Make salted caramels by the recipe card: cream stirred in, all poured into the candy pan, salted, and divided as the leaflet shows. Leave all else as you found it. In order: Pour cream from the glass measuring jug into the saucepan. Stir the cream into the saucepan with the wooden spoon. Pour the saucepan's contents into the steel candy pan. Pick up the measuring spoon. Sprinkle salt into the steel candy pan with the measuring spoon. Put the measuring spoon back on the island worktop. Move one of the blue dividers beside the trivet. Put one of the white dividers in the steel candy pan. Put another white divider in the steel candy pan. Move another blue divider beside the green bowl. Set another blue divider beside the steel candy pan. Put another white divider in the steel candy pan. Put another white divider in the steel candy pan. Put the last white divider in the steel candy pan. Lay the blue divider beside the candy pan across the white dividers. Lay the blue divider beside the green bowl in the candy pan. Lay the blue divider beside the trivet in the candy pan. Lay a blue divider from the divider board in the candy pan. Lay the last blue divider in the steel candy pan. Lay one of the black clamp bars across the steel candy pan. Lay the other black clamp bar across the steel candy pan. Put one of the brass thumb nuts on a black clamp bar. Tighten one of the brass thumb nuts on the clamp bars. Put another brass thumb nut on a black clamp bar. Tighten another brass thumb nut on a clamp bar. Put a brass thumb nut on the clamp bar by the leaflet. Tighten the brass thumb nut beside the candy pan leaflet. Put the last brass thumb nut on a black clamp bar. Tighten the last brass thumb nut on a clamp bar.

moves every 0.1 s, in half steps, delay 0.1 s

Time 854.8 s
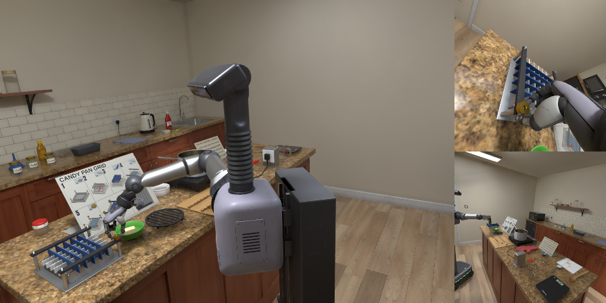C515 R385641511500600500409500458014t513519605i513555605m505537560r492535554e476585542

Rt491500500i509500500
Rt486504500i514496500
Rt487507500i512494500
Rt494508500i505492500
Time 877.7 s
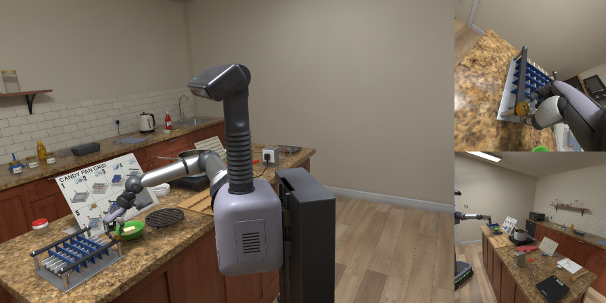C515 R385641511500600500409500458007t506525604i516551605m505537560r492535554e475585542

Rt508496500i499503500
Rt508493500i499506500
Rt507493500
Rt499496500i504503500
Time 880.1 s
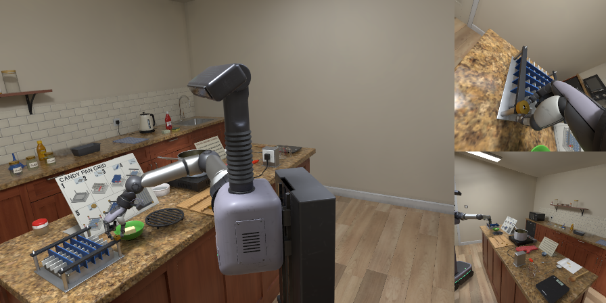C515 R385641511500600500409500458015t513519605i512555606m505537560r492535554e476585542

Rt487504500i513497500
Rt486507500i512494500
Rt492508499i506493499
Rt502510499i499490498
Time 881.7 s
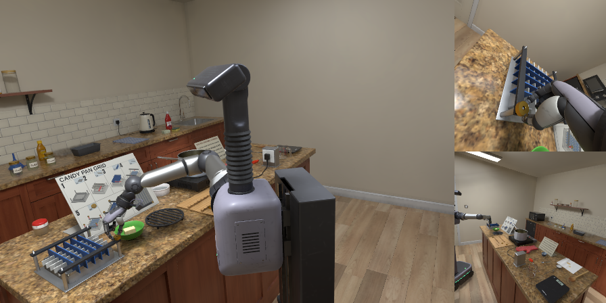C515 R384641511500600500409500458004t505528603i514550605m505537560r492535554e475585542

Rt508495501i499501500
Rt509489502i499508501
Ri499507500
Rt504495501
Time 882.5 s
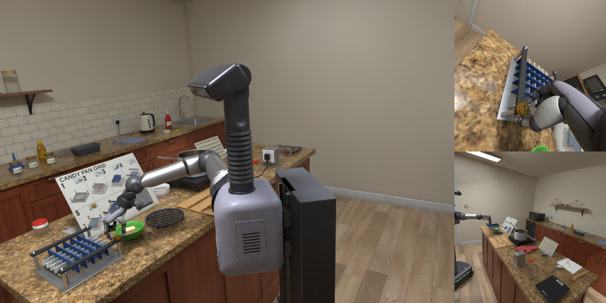C515 R385641511500600500409500458018t513517605i513558605m505537560r492535554e476585542

Rt499502500i499503501r500499501
Rm500500501
Rt499499500i500503500
R500500498m500499501
hold
Rt500499500
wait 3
R500500498
hold
hold
R502500498
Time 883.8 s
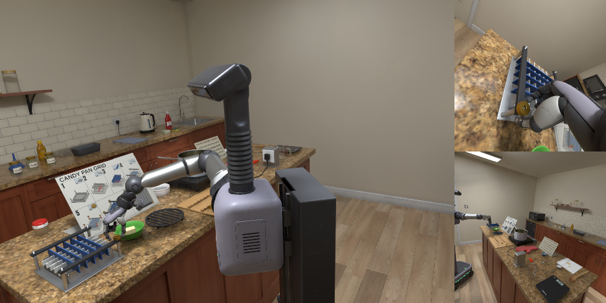C515 R385641511500600500409500458020t512517605i513562605m506536562r492534555e475585542

R502502498
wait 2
R500500498
hold
R500500498
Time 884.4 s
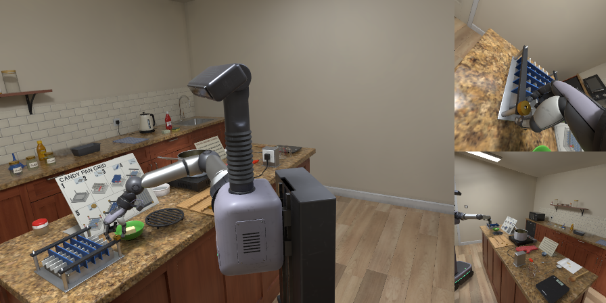C515 R385642511500600500409500458020t512517605i513562605m506536562r492534555e475585542

hold
R500500498
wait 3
R502496498
R502494498
hold
R500494498
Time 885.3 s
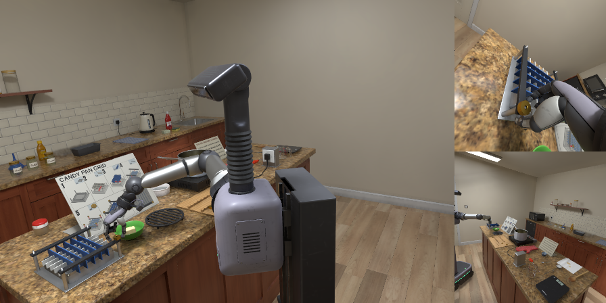C515 R385642511500600500409500458020t512517605i513562605m506536562r492534555e475585542

R500494498
hold
hold
hold
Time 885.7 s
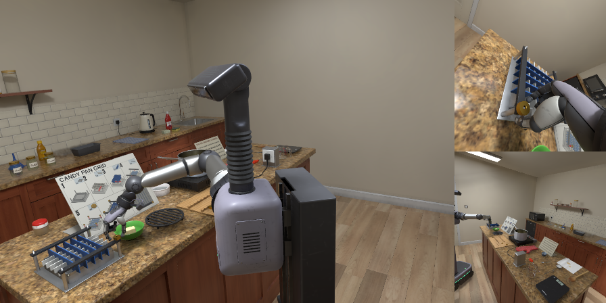C515 R385641511500600500409500458020t512517605i513562605m506536562r492534555e476585542

Rt500505500i500496500
Rt500506500i500495500
hold
Rt500500499i500495500
R500498496t500499500i500495500
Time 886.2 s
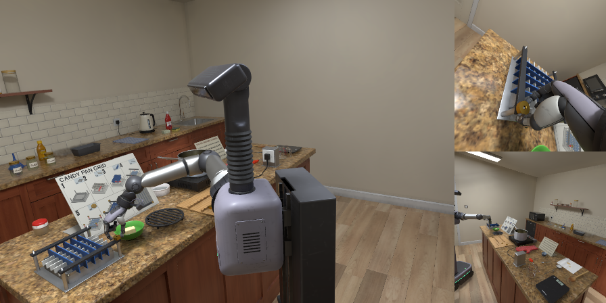C515 R385641511500600500409500458014t512521605i513558605m506536562r492534555e476585542

Ri500495500
Ri500495500
Rt500503499i500498499
Rt501508498i501494498m500500499r500500499
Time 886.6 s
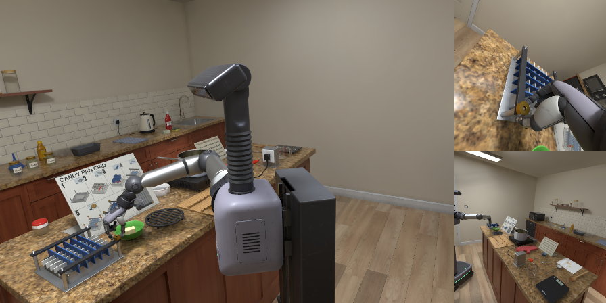C515 R385641511500600500409500458012t512520604i513553605m506536562r492534555e476585542

Rt501507499i501495498m500500497r500500497
hold
Rt501506499i501494499m500500497
Rt501507499m500500497r500500498
Ri501494498r500500498
Rm500500497r500500498
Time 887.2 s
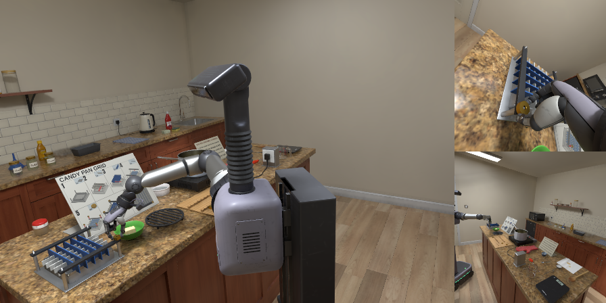C515 R385641511500600500409500458011t512521604i513553605m506537558r492534552e476585542

Rr500501498
hold
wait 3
R500498498500506500500m500501499r500501499
R500498498500518500500
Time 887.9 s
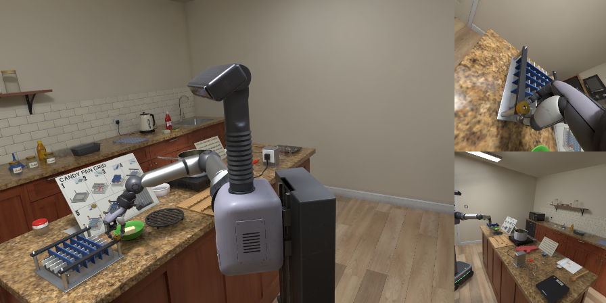C515 R385641511500600500409500459011t512521605i513553605m506537555r492535549e476585542

R500498496500530500500
R500498496500536500500
R500498498500538500500
R500498498500538500500t503509498i501493498
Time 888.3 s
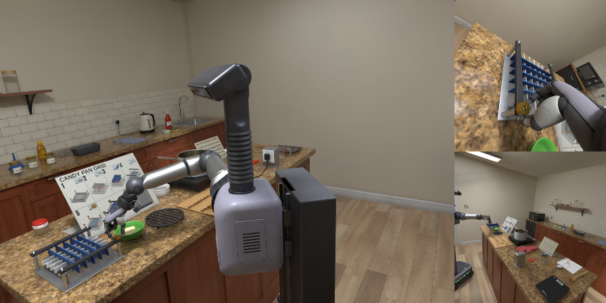C515 R385641511501600500403501475012t511521605i513552605m506538554r492536548e476585542

R500498498502536500500t504507499i501494499m500500499
R500498498502536500500t504506499i500495499m499500500
R500498498500538500500t504507499m500500501
R500498498500538500500t505506499
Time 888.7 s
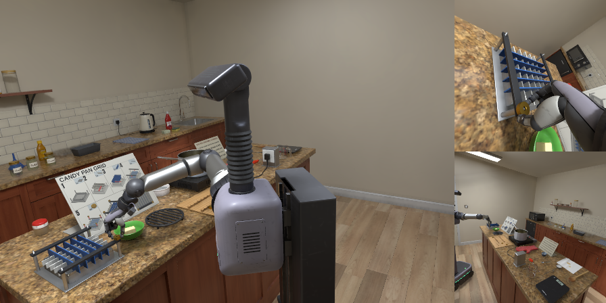C515 R385641511501600500400501498011t510521604i513552605m505538554r492536548e476584542

R500498496500538500500t505507498i501494498
R500498496500538500500t505509498i501493498
R502498498500534500500t506511498i501492498m500500499
R502498498500524500500t506512497i500491497m500500498r500500499
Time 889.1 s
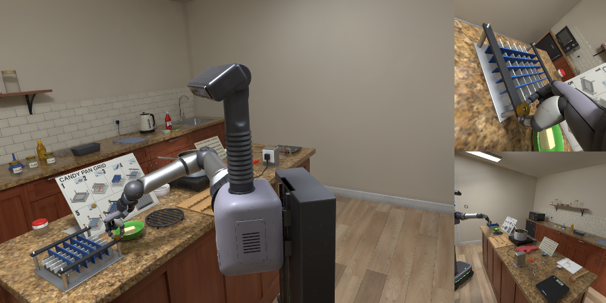C515 R385641511501600500402501521011t509521604i514552605m506538555r492536548e473581541

R500498496500516500500t507513497i501489496
R500498496500514500500
R500498498500512500500t507512497
R500498498500512500500
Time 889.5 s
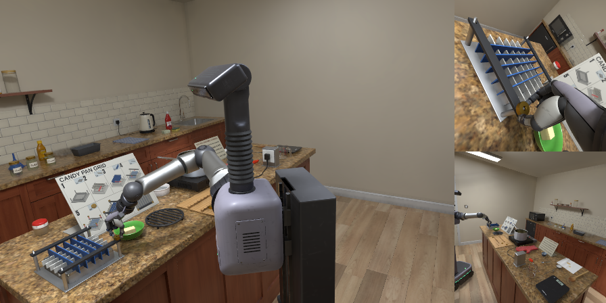C515 R385641511501600500405501532010t509522604i513551605m506538553r492536547e471579540

R500498496500512500500t508512497
R500498496500512500500
R500498498500512500500
R500498498500512500500
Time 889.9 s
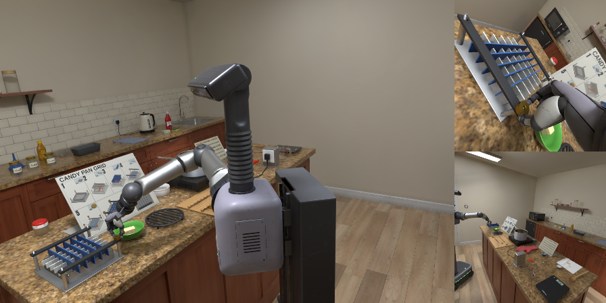C515 R385641512501600500408501539009t510522604i513551604m506538553r492536547e470578540

R500498496502512500500
R500498496502512500500
R500498498500512500500
R500498498500512500500
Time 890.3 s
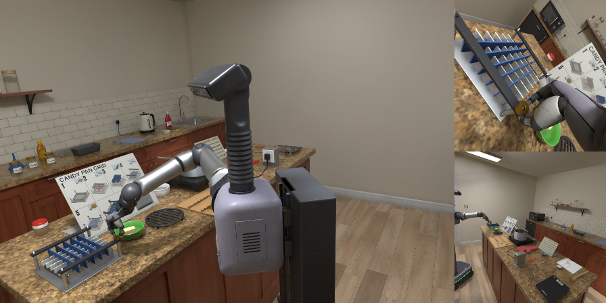C515 R385641512501600501411500546009t510523604i513551604m506538553r492536547e469577539

R500498496500514500500
R500498496500514500500t509512497
R500498498500512500500
R500498498500512500500
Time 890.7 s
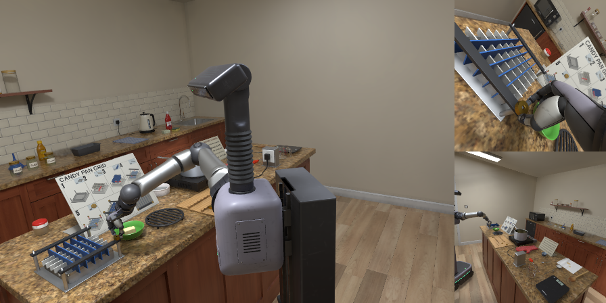C515 R386641512500600500415500553009t510523604i513550604m506538553r492536547e468576538

R500498498500510500500
R500498496
hold
hold
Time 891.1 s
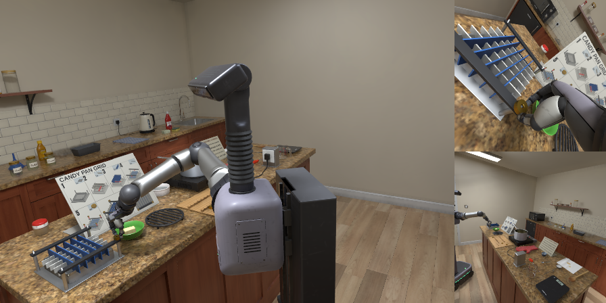C515 R386641513500600500418500558007t512524604i513550604m506537553r492536547e467575537

hold
R497498494500506500500
R499498494500534500500
R500498496500564500500
R502498496500586500500i501494498
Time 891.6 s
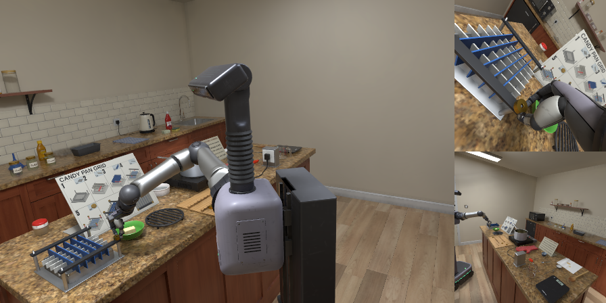C515 R386641513500600500422500563006t512524604i513549604m506537553r492536547e466574536

R500498496500596500500
R500498496500598500500t502510498i501492498
R501496494500598500500
R501498494500598500500t504509498
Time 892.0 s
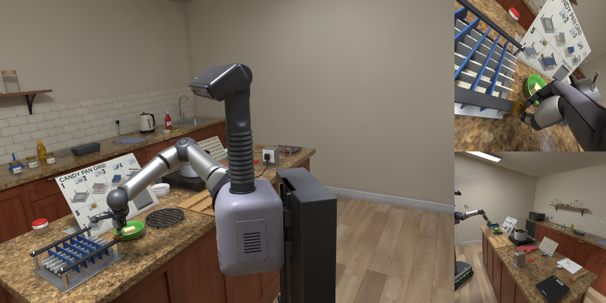C515 R388641513501600500468500595002t510527603i514545603m506537553r492536547e454568527

R503498492502598500500t505509498i501493498
R503498492500598500500
R501498492500598500500t506508498i501494498
R499498492500598500500t506508498i501494498
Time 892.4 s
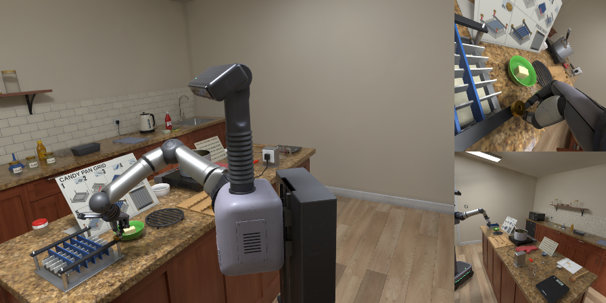C515 R389641512500600500527499596000t507531602i514542603m506537553r492536547e445567518

R501498492500598500500i501494498
R499496492500598500500i501494498
R499498492500598500500t506506499i501494498
R497498492500592500500
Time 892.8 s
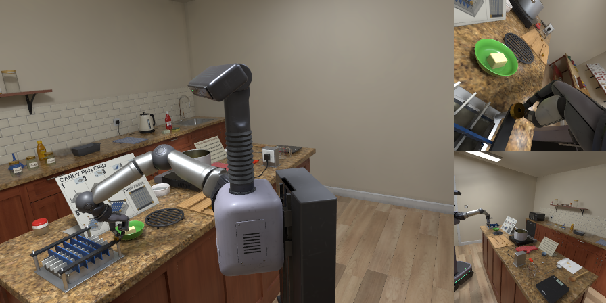C515 R390641511500600501577499564000t507535602i515540603m506537553r492536547e438570512

R497498494498564500500t506505499i501493498
Rt506505499
hold
Rt505503500i501493497
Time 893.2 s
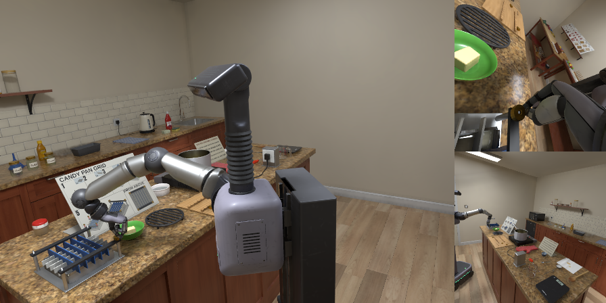C515 R390641510501600501597499526000t508539601i515539604m506537553r492536547e435570505

Ri501492497
R500500498500500500500t505487504i498513502m499499507r500499506
Rt504479504i498523501
Ri498521501m500500505
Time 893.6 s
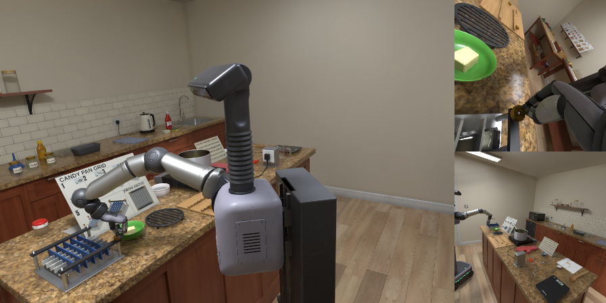C515 R390641510501600500597499525000t508539601i515540604m506537554r492535549e435570505

Rt505479503i499512500m500501503r500499504
Rt506478503m500500502
Rt507477503m500500502
Rt509475503
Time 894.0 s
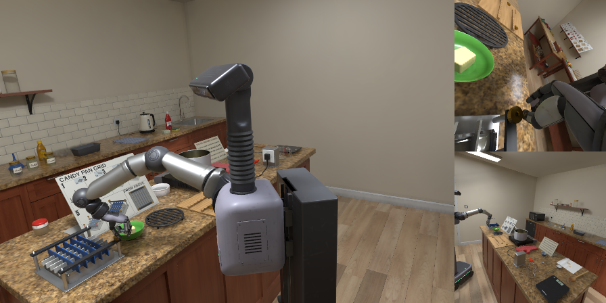C515 R391641510502600501597498525005t508531601i513560605m505537561r492534555e435569505

R488502501t510474503m500500501
Rt511473502
Rt512472502
Rt512471502
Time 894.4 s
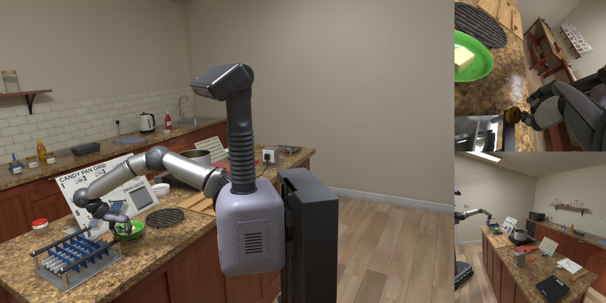C515 R392640509502600500597498526008t509528602i513560605m505537562r492534556e435569505

Rt513470502
Rt512469501
Rt513468501
Rt513467500
